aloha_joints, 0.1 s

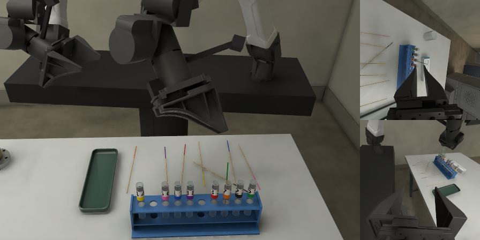R joints -7 -33 162 25 26 116, 247 -150 179, 29 87 -39, 95 -30 4, 75. L joints 35 33 72 59 131 -35, 489 155 185, 55 42 -73, 69 26 67, 18. Camera 964 113 537, -81 -5 -58, -7 100 1
[0.619, 0.583, 1.252, 1.034, 2.286, -0.617, 0.23, -0.118, -0.583, 2.835, 0.441, 0.452, 2.016, 1.00]

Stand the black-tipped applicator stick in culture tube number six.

[0.561, 0.535, 1.263, 1.034, 2.177, -0.355, 0.23, -0.118, -0.583, 2.835, 0.441, 0.452, 2.016, 1.00]
